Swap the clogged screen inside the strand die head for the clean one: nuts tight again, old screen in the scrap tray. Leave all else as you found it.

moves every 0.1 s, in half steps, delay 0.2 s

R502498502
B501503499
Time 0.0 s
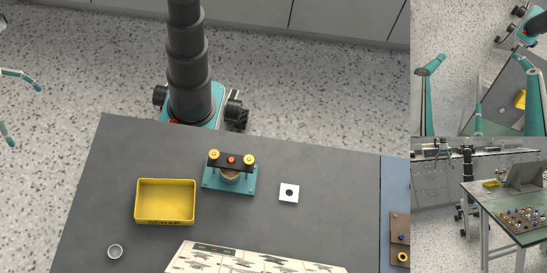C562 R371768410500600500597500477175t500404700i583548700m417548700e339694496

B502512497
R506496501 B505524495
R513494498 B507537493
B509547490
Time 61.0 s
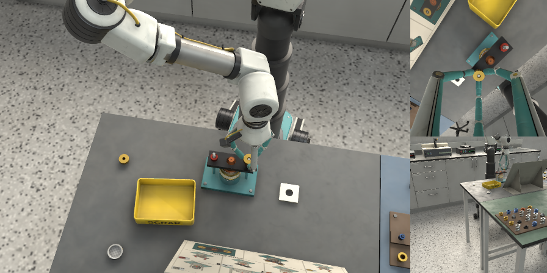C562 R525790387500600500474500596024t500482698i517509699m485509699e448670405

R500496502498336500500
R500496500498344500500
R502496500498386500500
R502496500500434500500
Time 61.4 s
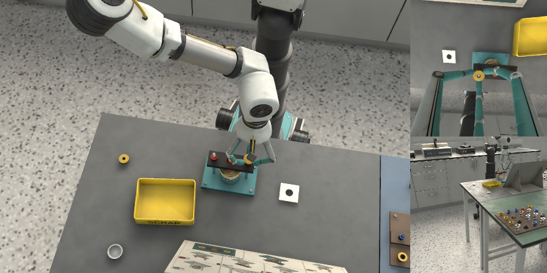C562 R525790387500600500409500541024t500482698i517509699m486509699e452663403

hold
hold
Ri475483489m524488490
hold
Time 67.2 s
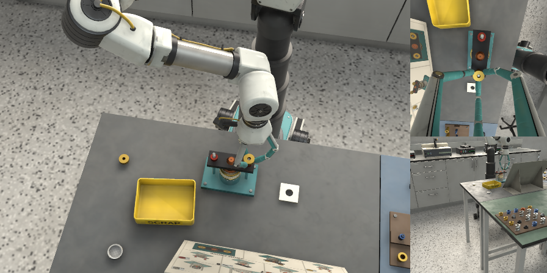C562 R525790387500600500539500592024t500482698i516509698m484508698e446675406

R502496502500336500500e520450491
R502496502500336500500
R502496502500336500500
R502498502500336500500
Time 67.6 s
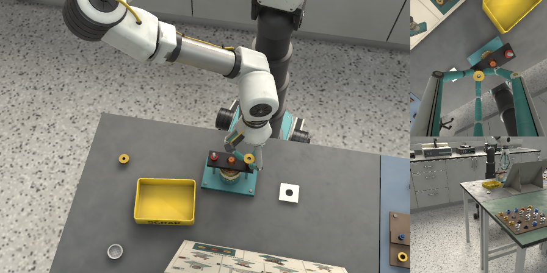C562 R525789387500600500453500588024t500482698i517509698m484508698e449668404

R502496500500346500500
R502498500500386500500
R502498500500434500500
hold
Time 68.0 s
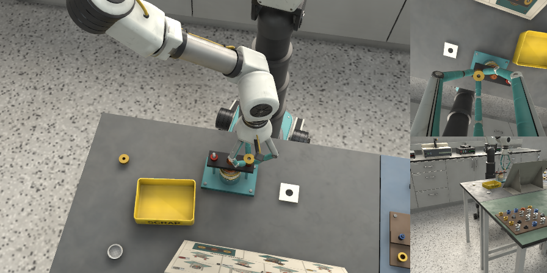C562 R525789387500600500403500526024t500482698i517509698m484509698e453662403

hold
hold
hold
Rt500511497i483490494m517492494
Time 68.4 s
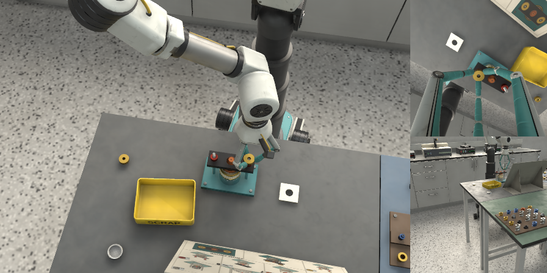C562 R525789387500600501401500514024t500482698i517509698m484508698e454661403

R502498500498506500500t500504499i494496498m506497498
R502498500498534500500t500499500i501500500m499500500e493504503
R502498500500568500500t500499500i501501500m499501500
R502498500500608500500t500498500i501501500m499501500
R502500502500636500500t500498500i501502500m498501500
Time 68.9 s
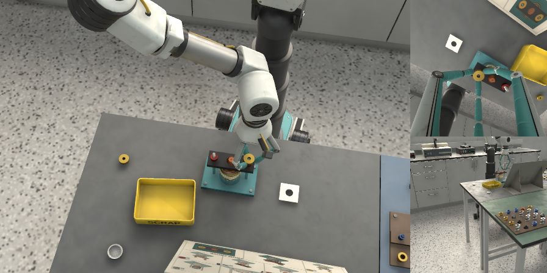C562 R525789387500600500404500527028t500480698i519509699m483510698e453662403

R502500502500654500500t500498500i502501500
R504500503500662500500i502501500m498501500
R504500503500664500500t500498500i502502500m497502500e478546510
R504500501500666500500t500497501i502502501m497502501
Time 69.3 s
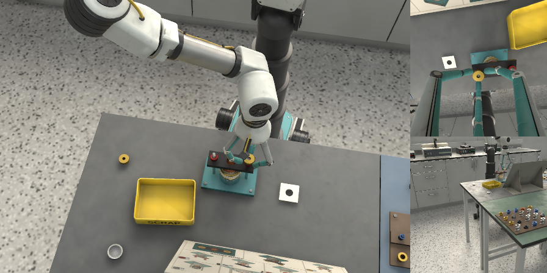C562 R525789387501600500450500587032t500477698i520511699m481511699e449668405

R502500500500666500500
R502500500502666500500t500498501e480548513
R502500502502666500500
R502500500500666500500
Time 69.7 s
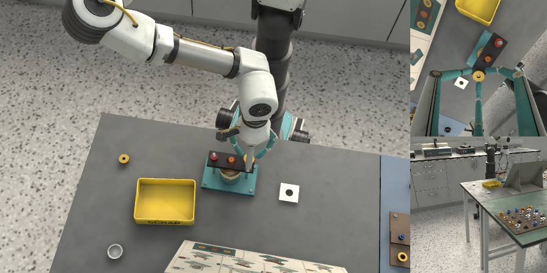C562 R525790387501600500536500593039t500474699i522513700m478513699e445676407

R502500502500666502500e483546513
R504500501500666502500t500502500i498499500m502499500
R504500503500666500500t500505499i493496498m506496498
R504500503500658500500t500502500i498499500m502499500e483546517
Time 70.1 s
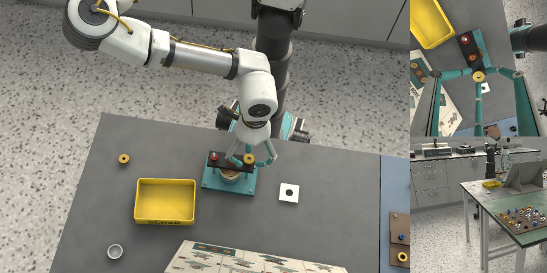C562 R525790387500600500596500530038t500474699i522512700m478513699e443683408

R502500502500618500500t500504500i496498500m504498500
R502498500500572500500t500503501i498499501m498501501
R502498500500536500500t500504500i496498500
R502498500500510500500t500505500i496498500
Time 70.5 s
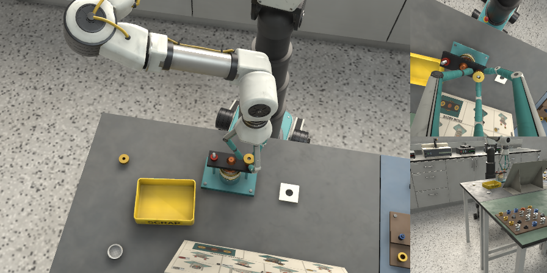C562 R525790387500600500592500461029t500479699i517510699m481511699e441689410

R502498500500462500500t500504499i495497499m505497499
R502498500500410500500t500508497i489494496m512493496
R502498500500370500500i489493496m512493497e510460488
R502498500500350500500t500510497i487491495m513493496
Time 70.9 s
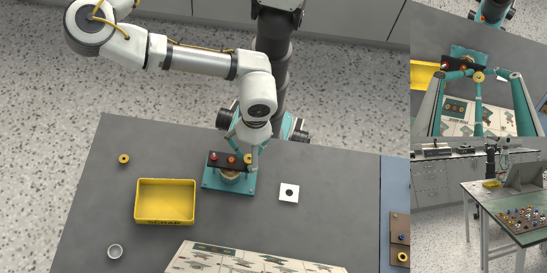C562 R525790387500600500596500471026t500481699i516510700m482510699e441688410

R504498501500342500500t500512496i485490494m515492495
R504498501500338500500t500513496i484489493m516492495e515450486
R504498501498338500500
R504496501498338500500t500514496i483489493m517491494
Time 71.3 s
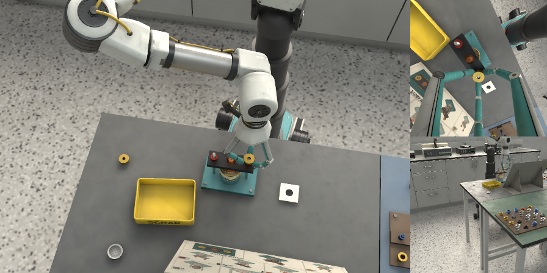C562 R525790387500600500586500551025t500482699i515509699m483510699e443681408

R504496501500338500500t500516495i480488492m519490493
R504496501500338500500t500518494i478487491m521488492e522446488
R504496501500338500500i477486490
R504498503500338500500
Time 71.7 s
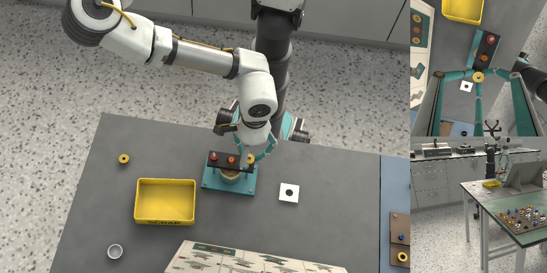C562 R525790387500600500516500599024t500482699i515509699m483510699e446674406

R504496503500340500500t500518494
R504496503500340500500
R504496503500340500500e526454492
R504496503498346500500m521487491
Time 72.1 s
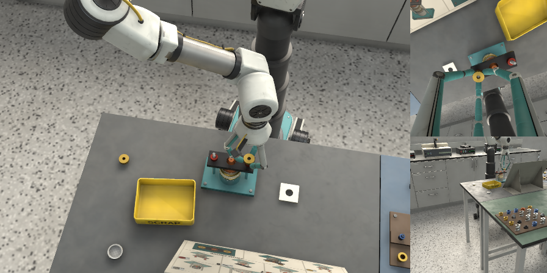C562 R525790387500600500435500576024t500482699i515508699m483510699e451667404

R504496503500386500500
R502494502500434500500
R502492502
Rt500515495i480488491m517488493
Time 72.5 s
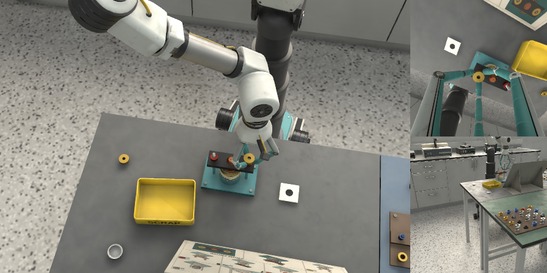C562 R525790387500600500402500518024t500482699i516508699m484510699e454661403

R502494502t500512496i484490493m513490495
hold
Rt500513496i483489493m515490494
Ri484490494m514491495
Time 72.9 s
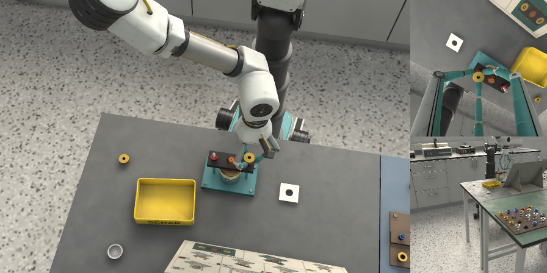C562 R525789387500600500401500514024t500481699i516508699m483510699e454660403

Rt500515496i481489493m516489494
Rt500517494i479488491m518488492
R502494502t500519494i477486490m521486491
R502482502t501517494i479488491m518488492
R504468499500504500500t501518494i477486490m520486492
R509464481500522500500
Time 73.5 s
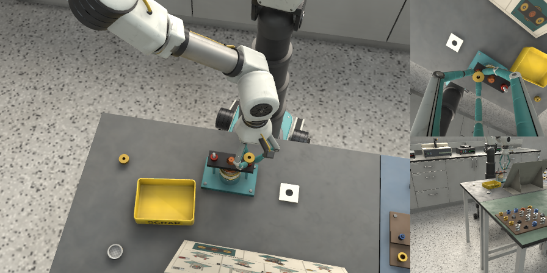C562 R525789387500600500401500514024t500482699i516508699m484510699e454660403

R517472458500546500500t501515495i481488492m517488493
R527500426500578500500t501512497i484490494m514490495
R536532401500604502500t501512497e544548471
R540564389500622502500e559574464
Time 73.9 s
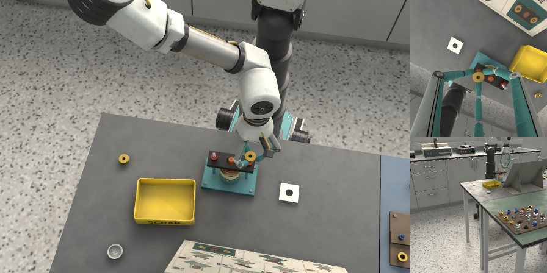C562 R526784383501600500404501528024t500482699i515508699m483510699e455658403

R540586389500630502500t501515495i482489492m516489493e565588465
R535606403498634500500t501517494i480487491m519488492
R529620418498634500500t501519494i478486490m521486491
R520626441498628500500t501519494e549616488
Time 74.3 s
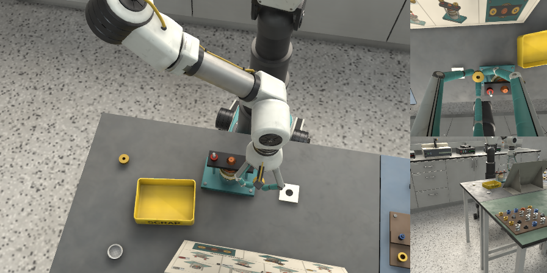C562 R532794366500600501440499580024t500481699i515508699m483509699e465671397

R515622462498614502500t501518494e541606497
R509598481498580502500t501518494
R505570493e515568507
R502538498e503544507
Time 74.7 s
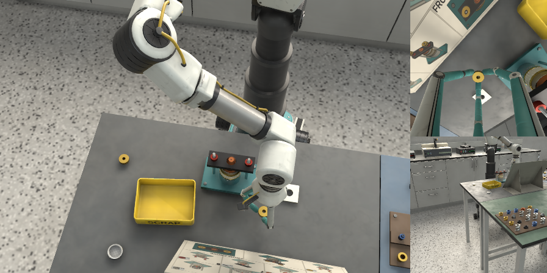C562 R535814357500600501503499600024t500482699i515508699m483509699e472688396

R502518502498506500500t501515495i482488492m518488493
Rt501512497i485490494m514491495
Rt501513497
R502498500t501513496
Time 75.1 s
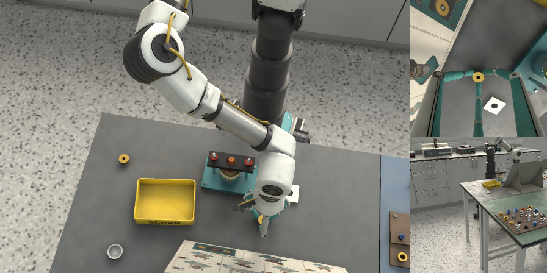C562 R535821356500600500516500599024t500481699i515508699m483509699e473694397

Rt501513496
Rt501510497i489492496m510493496
Rt500503499i496497499m504497499
Rt500499500i501500500m499500500
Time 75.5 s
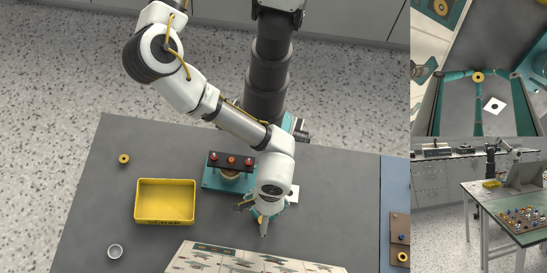C562 R535821356500600500516500599024t500481699i515508699m483509699e472694397

Rt500499500i501501500m499501500
Rt500498500i501501500m498501500
Rt500498500i502501500m498501500
Rt500495500i505503500m496503500
Ri507504500m496503500
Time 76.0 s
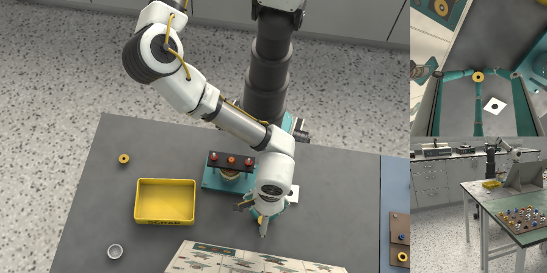C562 R535821356500600500516500599029t500478699i517509699m481510699e472694397

Ri504503500
hold
R502496502
R502480502
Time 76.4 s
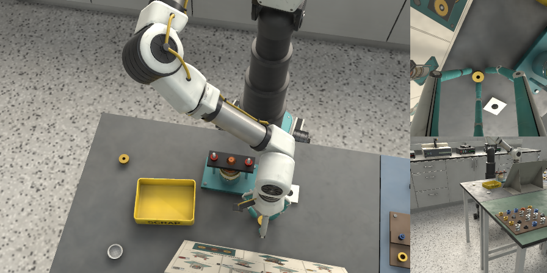C562 R535821356500600500516500599040t500474699i523512699m477513699e472694397

R502458502500506500500t500496500i503502500m497502500
R497422504500530500500t500491500i508505500m492505500
R490392508500560500500t500486500i512508500m488507500e459430503
R477370516500584500500t500484500i515509500m485509500e441412510
R461364528500596500500t500483500i515509500m485509500
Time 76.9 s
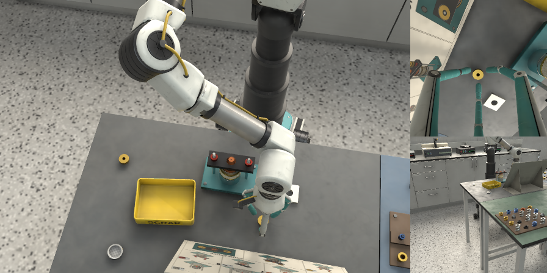C562 R535814356500600500524500597052t500467699i528516699m472516699e469688397

R444372543502602500500t500483500i516509500m484509500
R431384557502604500500t500488500m490506500
R424404578502604500500e402432552
R421426594502604500500
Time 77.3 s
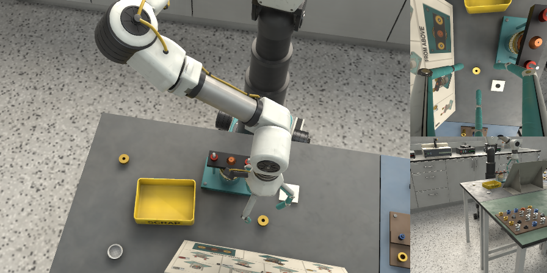C562 R528793360500600499568500573096t500445699i547527699m452527699e456674401

R426452613502604500500
R434478623502602500500
R452508613502594500500
R470532592502580500500
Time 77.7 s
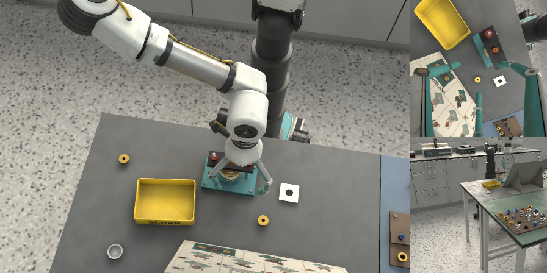C562 R515782375501600499597500525103t500442699i550529699m450529699e439667411

R485558560502554500500
R496574532
R500570512e503546496
R503556505t500503500i497498500m503498500
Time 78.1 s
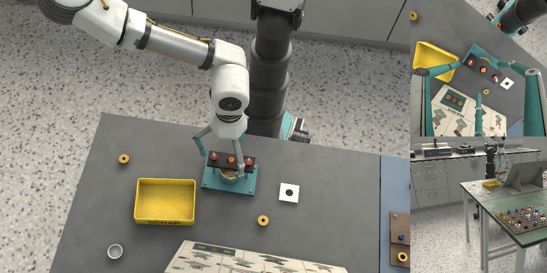C562 R510788389500600500599500485103t500442699i550529699m450529699e433674415

R504534503t500505500i495497500m505497500
Rt500505500
Rt500505500i495497500m505497500
Rt500505500i495497500m504497500
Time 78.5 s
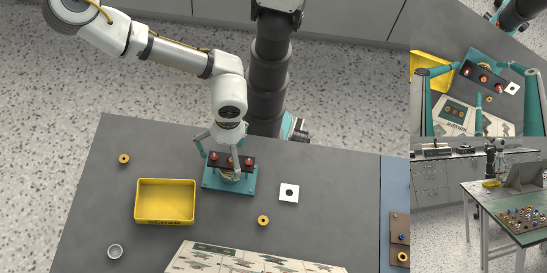C562 R510796390500600500598500482095t500446699i547527699m453527699e434678414

Rt500505500m504497500
Rt500499500i496497500m504497500
Rt500499500i496498500m504498500
Ri496498500m504498500
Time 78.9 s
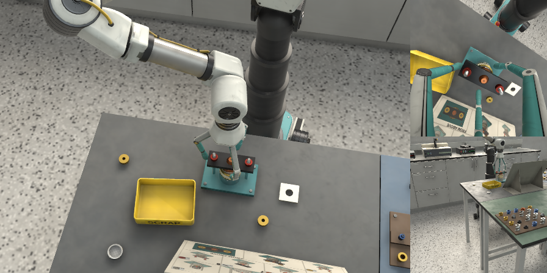C562 R510797390500600500598500482085t500449699i542524699m458524699e434679414

Ri496498500m504498500
Ri496498500m504498500
Ri496498500m504498500
Ri496498500m504498500
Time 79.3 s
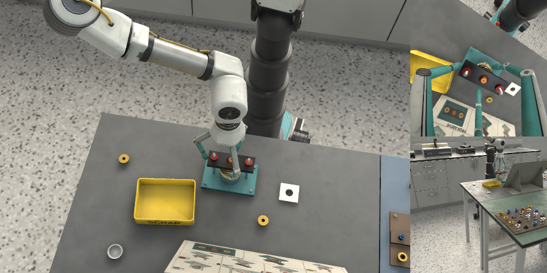C562 R510797390500600500598500482079t500447699i537521699m463521699e434679414

Ri496498500m504498500
Ri496498500m504498500
Ri496498500m504498500
Ri496497500m504498500
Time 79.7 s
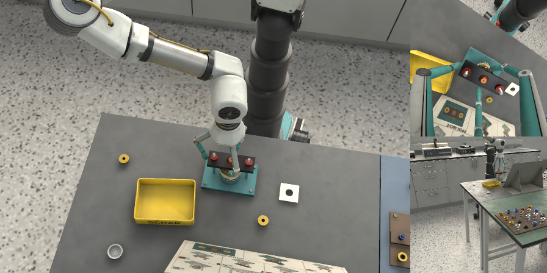C562 R510797390500600500598500482072t500447699i532519699m468519699e434679414

Ri496497500m504497500
Ri496497500m504497500
Ri496498500m500499500
Ri496498500m500501500
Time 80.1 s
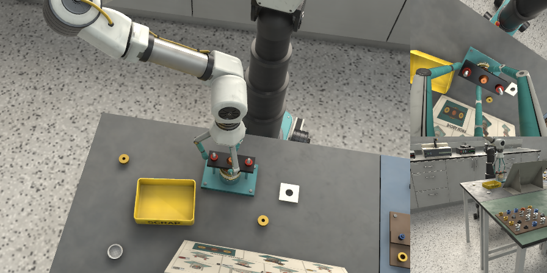C562 R510797390500600500598500482066t500447699i528516699m471516699e434679414

Rt500505500i494497499m507497499
Rt500516499i483490495m519490495
Rt500525497i472484490m530483490
Rt500527496i469483488m532482488
Ri469487489m532485489
Rt500523496i468488489m532487489
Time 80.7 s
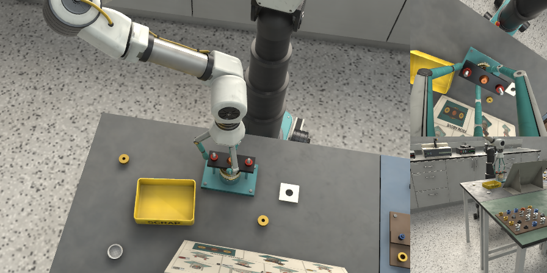C562 R509797390500600500598500482057t500452699i525511699m473512699e434679415

Rm533488489
Ri468489489
R508494501
R508482499
R508468499
R508454499i467489489m534488489
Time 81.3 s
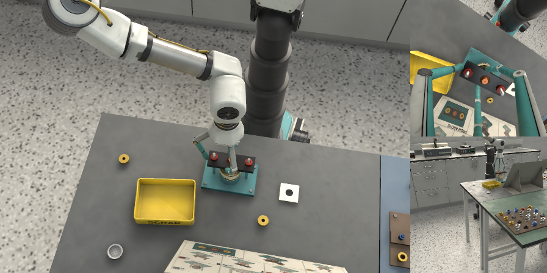C562 R509797390500600500598500482056t500453699i524511699m473512699e434679415

R508446499
R510442500i466490488m534490488
R508438501
R495428507
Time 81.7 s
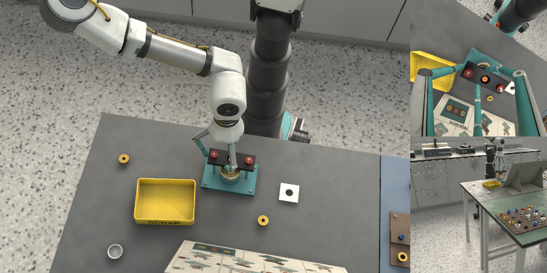C562 R509791390500600500598500482055t500455698i524511699m474512699e433674415

R477420516t500519498i465491488m536490488
R447432537t500526496i482487493m532490490e439448569
R412456552t500518497i485489496m521486493e418462595
R389488564t500515497i487494498m517482494e400500621
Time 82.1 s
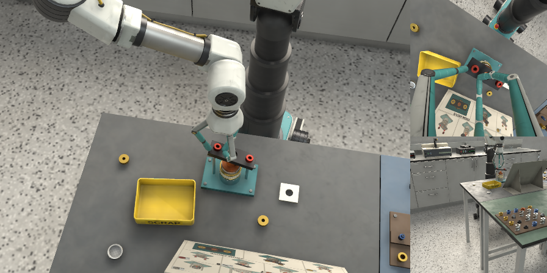C562 R507781391500600500598500482011t500473696i500500690m496507693e429667420

R380516569t500491506i518513513m482503510e394546640
R384544569t500492506i517514514m485504509e404580644
R391568564t500495505i515512512m490501507
R403588556t500503501m500495501e442598626
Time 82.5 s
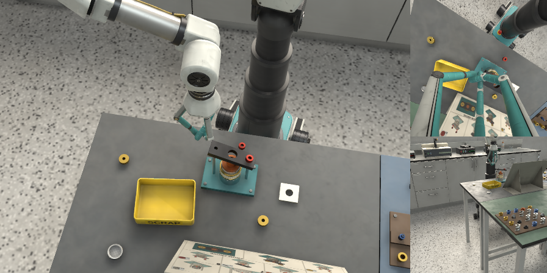C562 R490779400501600500598499482010t500481697i493492692m502504696e413670440

R416604548t500505500m504496500e455600616
R432618541t500506499e474602593
R448626532t500506500
R466628522t500505500
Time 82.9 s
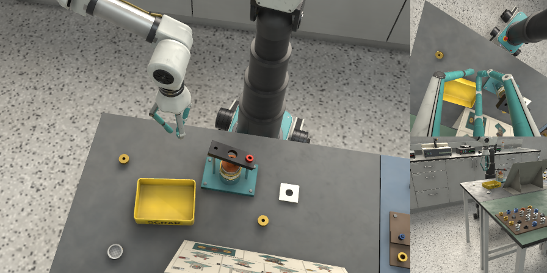C562 R475793409501600500598499482006t500483700i504500700m495503701e405686458

R479620515t500504500e508578524
R490598508t500505500
R497572506t500505500
R499542504t500505500
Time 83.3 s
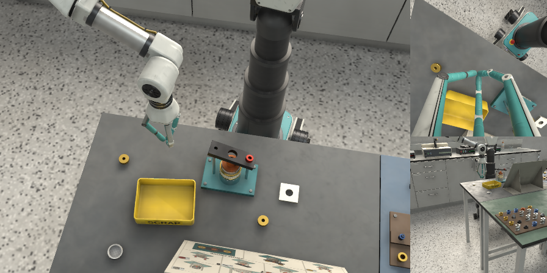C562 R469813412500600501598500482002t500489699i505500700m495503701e406698461

Rt500506500
Rt500506498i491497496m509495496
Rt500515493i480489490m520488490
Rt500523489i470483483m531482483
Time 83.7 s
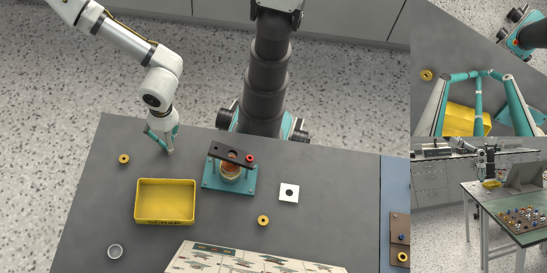C562 R468820413500600500598500482000t500493700i505502701m495503701e407701461

Rt500525488i467482481m533481481
R504494501
R504478501
R502462500500508500500t500522490i468482482m531481482
R502450500500546500500t500514494i478488488m521487488
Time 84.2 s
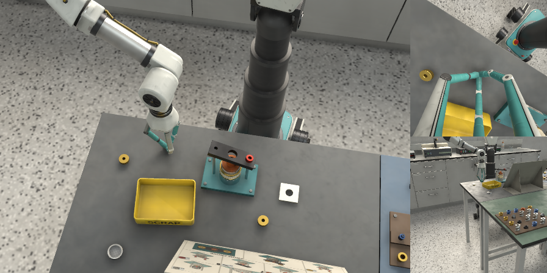C562 R468820413500600500598500482000t500496698i504502700m497503700e407701462

R504446501500590500500t500497499i497499496m502498496
R504446501500624500500t500486501i511507499m488506499e493498531
R506448501500640500500t500486501i513508500m487507500e493500531
R508448501500644500500t500489502e493498527
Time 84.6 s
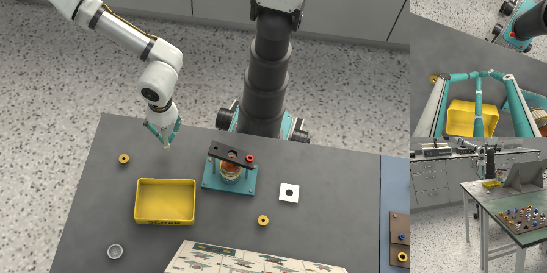C562 R469812413500600500585500448002t500491698i506503698m494503698e405700465

R510448500500646500500i505503501
R512448500502648500500
R514450500502648500500
R514450500500648500500e500504514
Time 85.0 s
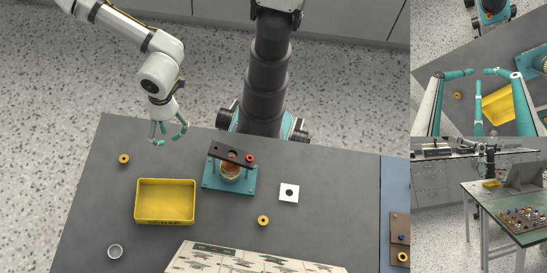C562 R470804413500600500524500403026t500480700i517510699m483509699e405700469

R518452501500648500500e498502512
R520452499500650500500e501502504
R524456500500648500500e502506502
R529466499500646500500e504514499
